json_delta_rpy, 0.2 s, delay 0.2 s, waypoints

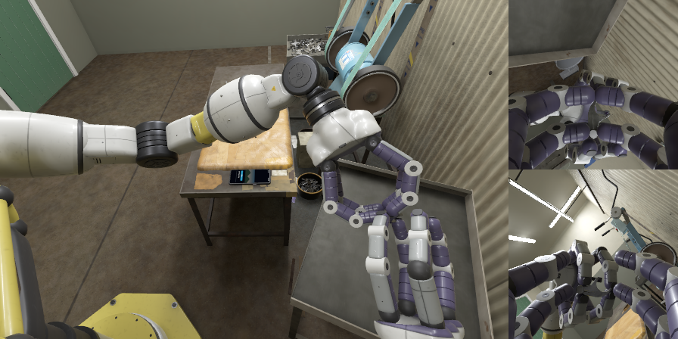R 737 -395 775, 64 64 42, 68 -21 -71, 67, tips 29 -47 235, 29 46 235, -29 46 235, -29 -46 235. L 746 -354 752, -13 -84 -52, 69 -46 56, 0, tips 29 13 210, 29 -10 210, -29 -17 211, -29 18 210. Camera 384 -423 1209, 39 56 -73, 78 -62 -6

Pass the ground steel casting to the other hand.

{"right": {"position": {"x": 3.7, "y": 2.9, "z": 1.9}, "rotation": {"roll": 0.5, "pitch": 0.0, "yaw": 0.4}, "thumb": {"thumb_x": 0.0, "thumb_y": -0.5, "thumb_z": 0.0}, "index": {"index_x": 0.0, "index_y": 0.2, "index_z": 0.1}, "middle": {"middle_x": 0.0, "middle_y": 0.2, "middle_z": 0.1}, "ring": {"ring_x": 0.0, "ring_y": -0.2, "ring_z": 0.1}}, "left": {"position": {"x": 0.1, "y": 0.1, "z": 0.2}, "rotation": {"roll": 0.0, "pitch": -0.6, "yaw": -0.2}, "thumb": {"thumb_x": 0.0, "thumb_y": -1.2, "thumb_z": -0.1}, "index": {"index_x": 0.0, "index_y": 2.0, "index_z": -1.0}, "middle": {"middle_x": 0.0, "middle_y": 2.2, "middle_z": -1.5}, "ring": {"ring_x": 0.0, "ring_y": -2.6, "ring_z": -1.3}}}
